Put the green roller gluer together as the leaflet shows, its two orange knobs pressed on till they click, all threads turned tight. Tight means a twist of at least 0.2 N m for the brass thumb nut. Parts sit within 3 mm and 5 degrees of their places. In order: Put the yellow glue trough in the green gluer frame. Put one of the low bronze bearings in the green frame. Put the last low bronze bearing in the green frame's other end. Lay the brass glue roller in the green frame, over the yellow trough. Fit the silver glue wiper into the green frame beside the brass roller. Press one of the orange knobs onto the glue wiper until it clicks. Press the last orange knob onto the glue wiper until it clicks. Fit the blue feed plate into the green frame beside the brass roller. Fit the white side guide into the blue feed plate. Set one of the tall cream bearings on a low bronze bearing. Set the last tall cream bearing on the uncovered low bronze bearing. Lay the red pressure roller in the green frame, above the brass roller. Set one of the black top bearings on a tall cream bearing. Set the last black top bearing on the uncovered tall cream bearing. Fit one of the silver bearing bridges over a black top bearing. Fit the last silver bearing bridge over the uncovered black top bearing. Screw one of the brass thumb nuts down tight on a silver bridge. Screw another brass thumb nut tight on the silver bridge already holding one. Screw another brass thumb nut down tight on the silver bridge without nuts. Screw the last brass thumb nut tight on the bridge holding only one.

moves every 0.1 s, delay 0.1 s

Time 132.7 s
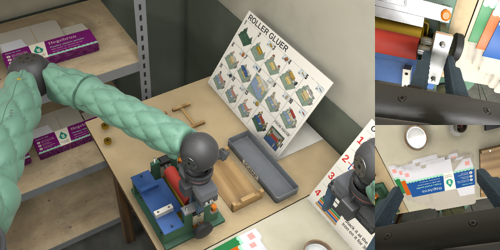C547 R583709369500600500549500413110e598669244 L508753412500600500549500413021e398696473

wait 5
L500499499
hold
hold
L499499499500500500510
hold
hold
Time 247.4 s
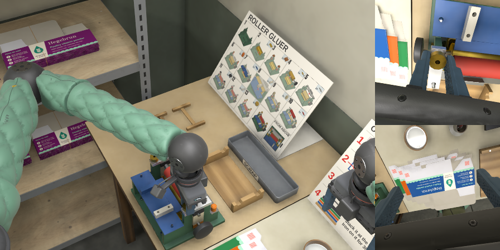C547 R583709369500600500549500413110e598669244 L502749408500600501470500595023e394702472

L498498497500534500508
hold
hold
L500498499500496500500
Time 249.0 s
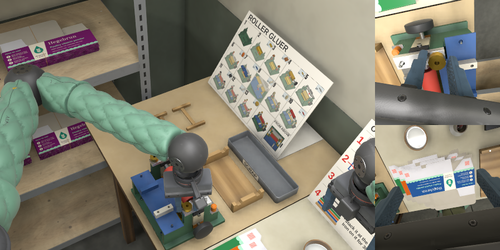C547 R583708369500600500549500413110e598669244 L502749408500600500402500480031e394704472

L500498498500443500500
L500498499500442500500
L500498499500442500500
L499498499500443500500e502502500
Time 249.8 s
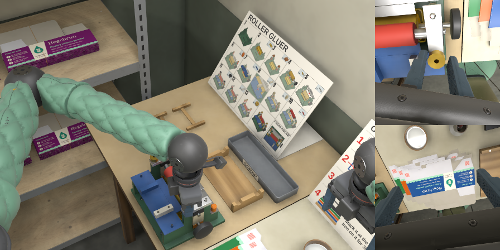C547 R583708369500600500549500413110e598669244 L502749408500600500530500405031e394705472

L499498499500444500500
L499498499500443500500
L499499498500442500500e503502500
L500499498500441500500
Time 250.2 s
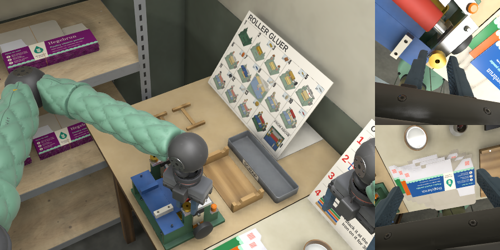C547 R583709369500600500549500413110e598669244 L502749408500600500591500458031e394706472

L500498499500443500500
L500498499500447500500
L499498499500465500500
hold
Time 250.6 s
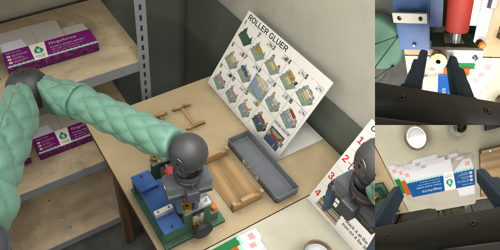C547 R583709369500600500549500413110e598669244 L502749408500600500592500539031e394707472

L500499498500498500500
L500499498500500500470
hold
hold
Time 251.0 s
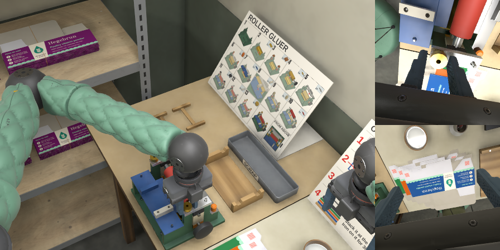C547 R583708369500600500549500413110e598669244 L502749408500600500587500549031e394707472

hold
hold
hold
L499498498500523500500
L499498498500546500500e503498501
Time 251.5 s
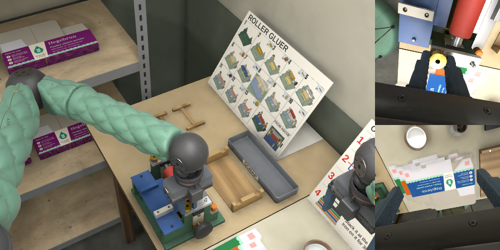C547 R583709369500600500549500413110e598669244 L502749408500600500587500549023e394707472

L499498499500557500500
L499498499500556500500
L499498499500557500500
L500498499500558500500
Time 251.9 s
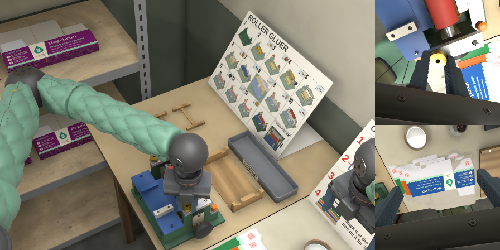C547 R583708369500600500549500413110e598669244 L502749408500600500598500480023e394706472

L500498499500556499500e503498500
L500498499500557499500
L500498499500557500500
L501498498500556500500
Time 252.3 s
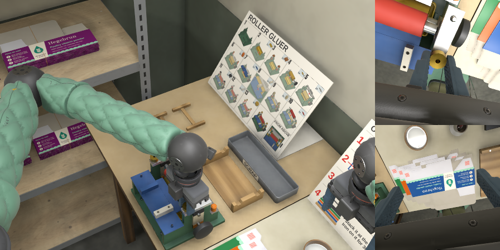C547 R583708369500600500549500413110e598669244 L501749408500600500550500414023e394705472

L501498498500556500500
L501498498500557499500e504497500
L501498497500557499500
L501498497500557500500
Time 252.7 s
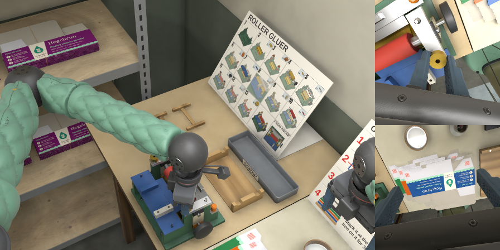C547 R583709369500600500549500413110e598669244 L501749409499600500472500404023e394705472

L501498496500558500500
L501498496499558500500
L500498496499557500500
L500498496499558500500e501498501
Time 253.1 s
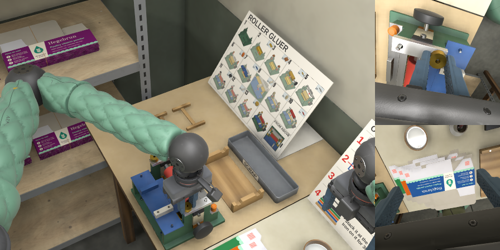C547 R583709369500600500549500413110e598669244 L502749409499600501411500455023e395704472

L499498496499558500500
L499498498499557500500
L500498499500557500500
L500498499500557500500
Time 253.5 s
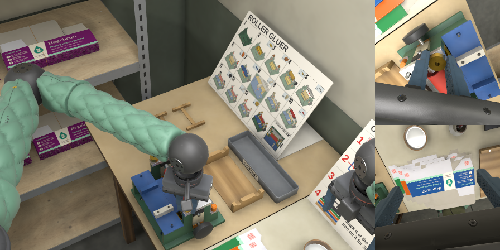C547 R583708369500600500549500413110e598669244 L502749408500600500407500536024e394703472

L500498498500558500500e503498501
L500498498500558499500
L501498498500557499500
L500498498500553500500
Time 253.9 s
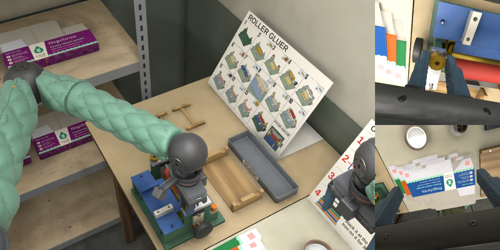C547 R583709369500600500549500413110e598669244 L502749408500600500463500593024e394702472

L500498497500535500500
L500498497500514500500
hold
hold
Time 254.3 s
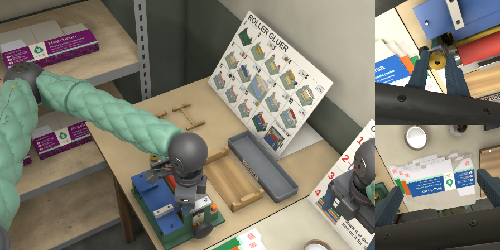C547 R583709369500600500549500413110e598669244 L502749408500600500513500599024e394703472

L500498497500500500510
L500498497500500500509
hold
hold
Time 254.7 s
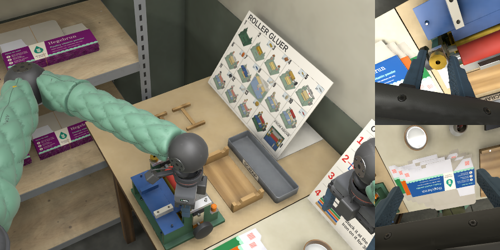C547 R583708369500600500549500413110e598669244 L502749408500600500513500599033e394703472

L499499499
hold
hold
hold
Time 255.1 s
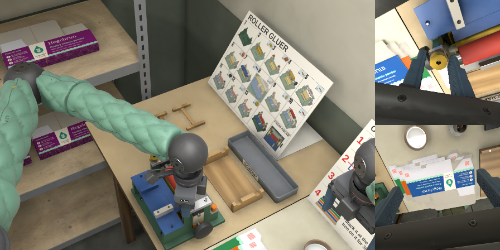C547 R583708369500600500549500413110e598669244 L502749408500600500513500599033e394703472

hold
L500486500500495500500
L500476505500489500507
L499474518500477500500
L498479532500467500500
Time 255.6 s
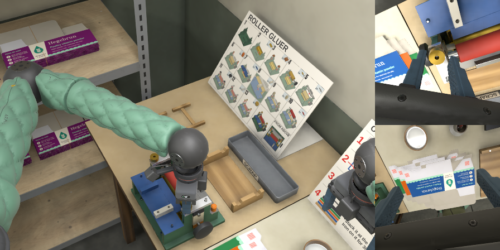C547 R583709369500600500549500413110e598669244 L502744409500600500506500600034e394701473

L497484543500462500500e478488499
L496488550500460500500e479490497
L497492552501461500500e479495498
L497496554501461500500e484498497
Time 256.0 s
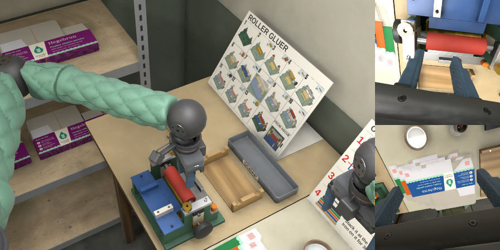C547 R583708369500600500549500413110e598669244 L501738426500600500455500589040e384697472

L497502553500461500500e487499497
L497506553500461500500
L497513552501462500500
L497519550501463500500
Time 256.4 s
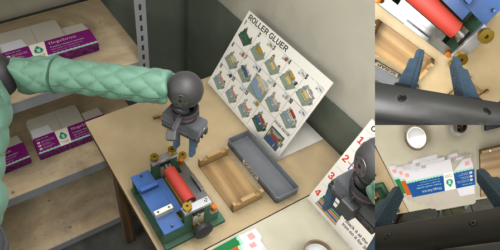C547 R583708369500600500549500413110e598669244 L500739449500600499414500550040e376695470

L498528544501466500500
L498537539501467500500
L498544530501472500500
L499548521501476500500
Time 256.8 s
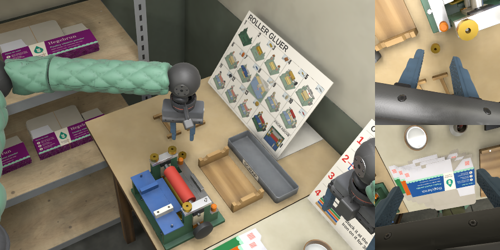C547 R583708369500600500549500413110e598669244 L499750469500600499400500501040e372697469

L499545511501483500500
L500538504501489500500
L500521500501495499500e509504502
Le508501502
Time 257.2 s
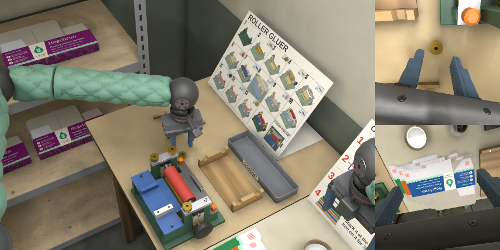C547 R583709369500600500549500413110e598669244 L498769476499600500403499474040e373701469

hold
L499497499500500500500
L499500499
L500507499500501500500
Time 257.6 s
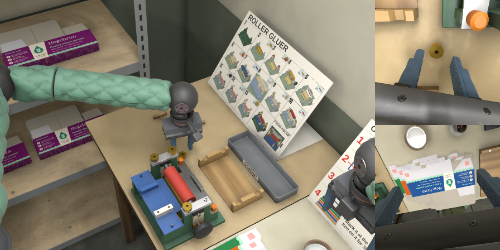C547 R583708369500600500549500413110e598669244 L498771476500600500404500473040e373700469

L501514499500503500500
L501516499
L500515499
L499509499
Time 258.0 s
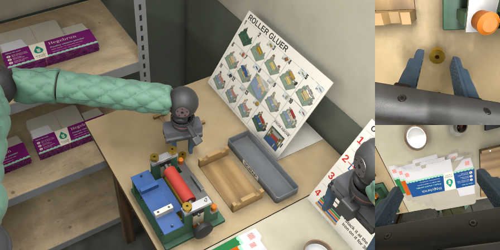C547 R583709369500600500549500413110e598669244 L499777476500600500403500475040e374702469

L499504498
L500501498
hold
hold
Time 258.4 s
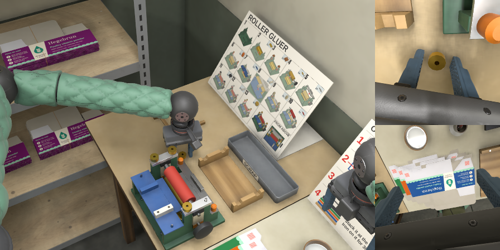C547 R583708369500600500549500413110e598669244 L499780476500600500403500475040e374703469

L499498499500500500460
hold
hold
L500498499
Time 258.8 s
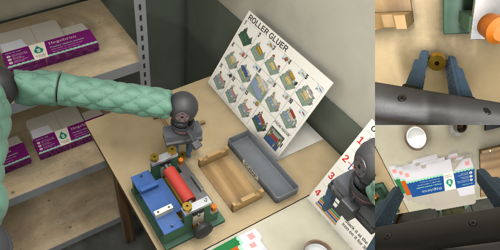C547 R583709369500600500549500413110e598669244 L499780476500600500403500475024e374703469

hold
hold
L499487499500498500500
L500476498500495500500
L501464494500484500500
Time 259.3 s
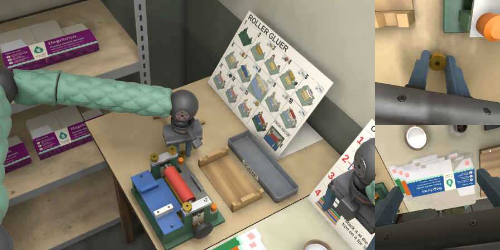C547 R583709369500600500549500413110e598669244 L499777476500600500404500473024e374702469

L502458488500472500500
L503459483500464500500
L505465479500462500500
L506472477500463500500
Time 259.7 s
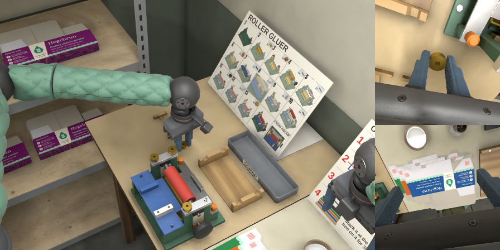C547 R583708369500600500549500413110e598669244 L500762471500600500423500437024e373700469

L506476476500463500500e514499503
L506479474500462501500e515500503
L506480472499461500500e516501503
L506483472499462500500e517503503
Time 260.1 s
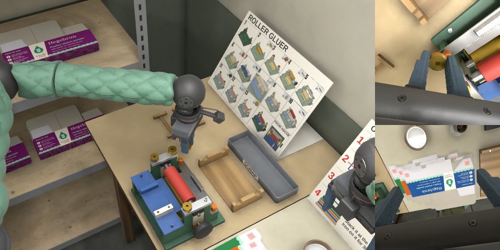C547 R583708369500600500549500413110e598669244 L503753461500600500466500406024e376699470

L506485471500462500500e518505503
L507485472500462500500e518504503
L506487471500462500500e518503503
L506489472500463500500
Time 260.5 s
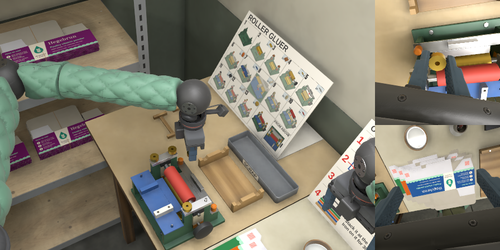C547 R583709369500600500549500413110e598669244 L505747450500600500522500402024e380699471

L507490471500462500500
L506491471499462500500
L506492470499461500500
L506493472500462500500
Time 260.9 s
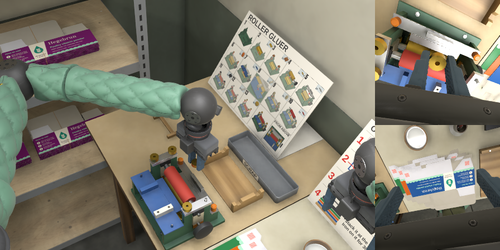C547 R583709369500600500549500413110e598669244 L508744438500600500569500428024e386700472

L507494472500462500500e522504502
L507495473500462500500e521503502
L506496473500462500500
L505497474500462500500
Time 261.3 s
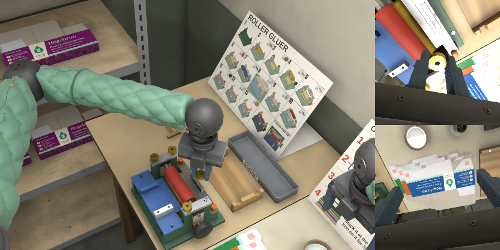C547 R583708369500600500549500413110e598669244 L511742427500600500597500475024e394701473

L505499476500462500500
L505500478500462500500
L504503481500464500500
L502507487500470500500e510506500
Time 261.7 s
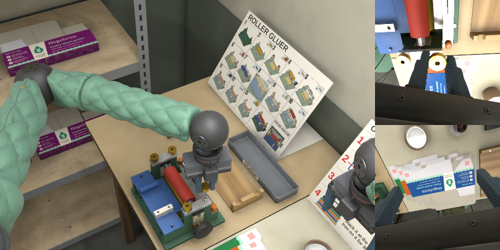C547 R583709369500600500549500413110e598669244 L513742418500600500596500529024e401703473

L501510492500478500500e506505500
L500506497500489500500
L500502498500496500500
hold
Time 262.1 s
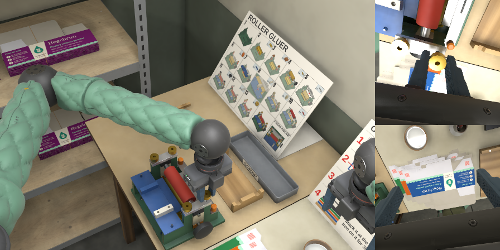C547 R583708369500600500549500413110e598669244 L514746415500600500585500553024e403705473

hold
hold
L499500499
L499502499
L499504499
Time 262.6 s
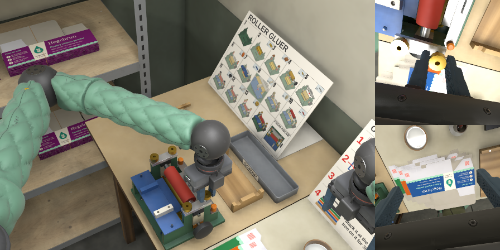C547 R583708369500600500549500413110e598669244 L514747415500600500584500554024e403705473

L500504499
L500504499
hold
hold
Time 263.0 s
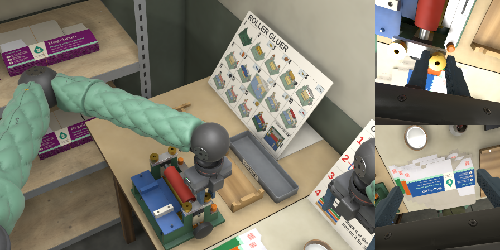C547 R583708369500600500549500413110e598669244 L514749415500600500584500554024e403706472

L499500499500523500500
L499500499500547499500
L499500499500557499500e504500499
L499500499500559500500
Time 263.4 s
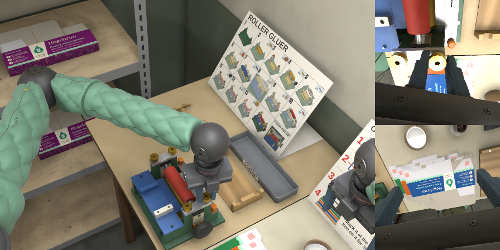C547 R583709369500600500549500413110e598669244 L514749415501600500599500514024e402706472

L499500498501558500500
L499500498501557500500e505500500
L499500498500558500500
L499500499500558500500
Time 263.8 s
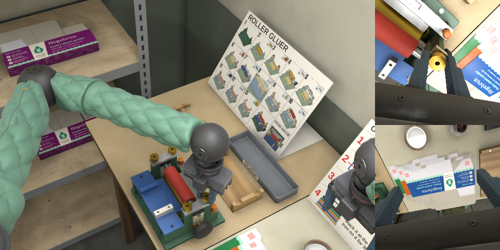C547 R583709369500600500549500413110e598669244 L514749415501600500577499436024e402705473

L499499499500558501500
L499499499500559501500e506500500
L499499499500558500500
L499499499500557500500
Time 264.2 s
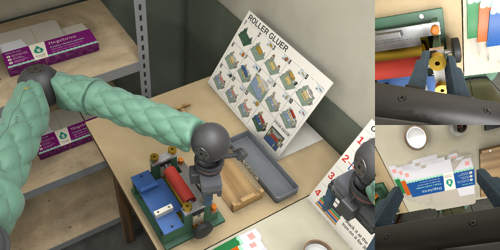C547 R583708369500600500549500413110e598669244 L514749415500600499504499400024e402704473

L498499499500558500500e504499500
L499499499501558500500
L499499499501557500500
L499499499500558500500
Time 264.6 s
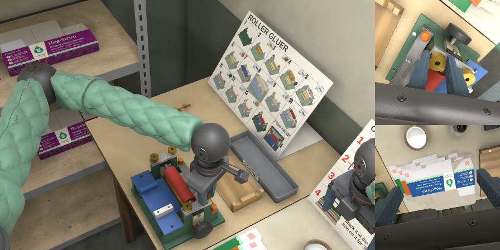C547 R583709369500600500549500413110e598669244 L514749415500600500429500430024e402703473

L499499499500558500500e502499501
L499499500500559500500
L499499500501559500500
L499499500501558500500
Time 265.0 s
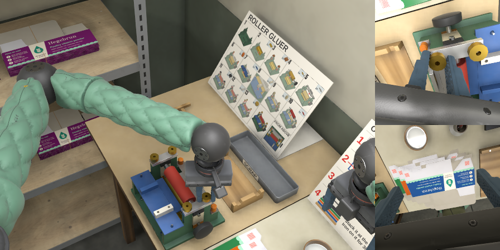C547 R583708369500600500549500413110e598669244 L514749415500600499400500507024e402703473

L499499500501557500500e505498500
L499499500500558500500
L499499500500558500500
L499499499500558499500
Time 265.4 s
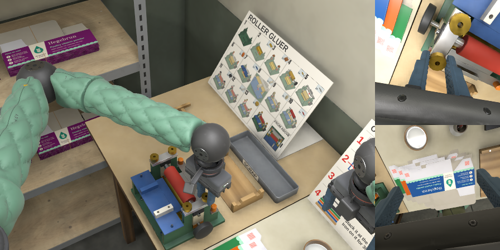C547 R583708369500600500549500413110e598669244 L514749415499600500438500579024e403702473

L499499499500558499500e502500500
L499499499500554500510
L499499499501534500506
L500499499500514500500
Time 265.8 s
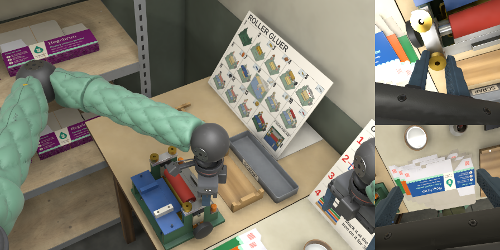C547 R583708369500600500549500413110e598669244 L514749415500600500512500599024e402701473

hold
L500498499500496500500
L499498498501476500500
L499498498501455500500e505501500
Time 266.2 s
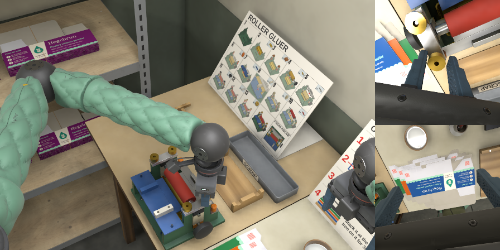C547 R583709369500600500549500413110e598669244 L514749416500600500512500599030e402701473

L500498498500444500500
L500498499500443500500
L499499499500442500500
L499499499500442500500e503502500
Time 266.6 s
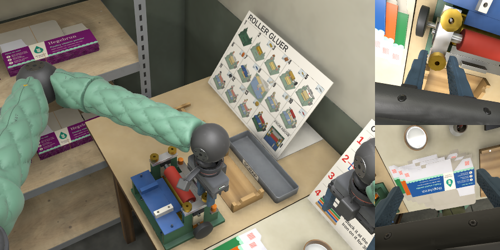C547 R583708369500600500549500413110e598669244 L514749415500600500437500578030e402702473

L500498499500442500500
L500498498500442500500
L500498498500442500500
L500498499500443500500e506503499
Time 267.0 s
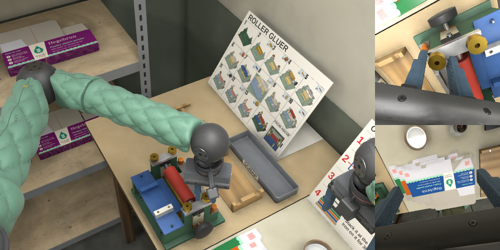C547 R583708369500600500549500413110e598669244 L514749415500600500400500506030e402702473

L499499499500442501500
L499499499500442500500
L500499498500443500500
L500498498500442500500e504502500
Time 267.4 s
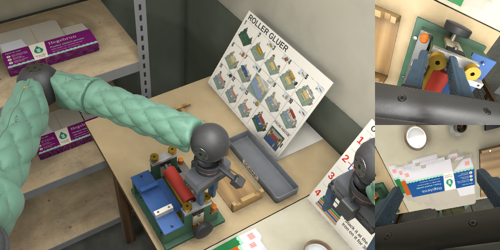C547 R583709369500600500549500413110e598669244 L514749416500600500429500430030e402703473

L500498498500442500500
L499498499500443500500
L499499499500442500500
L500498499500442500500e504501500
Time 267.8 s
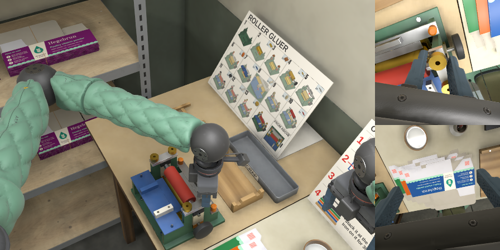C547 R583708369500600500549500413110e598669244 L514749415500600500505500400030e402704473

L500498498500443500500
L500498498500442500500
L499498498500442500500
L499499499500442500500
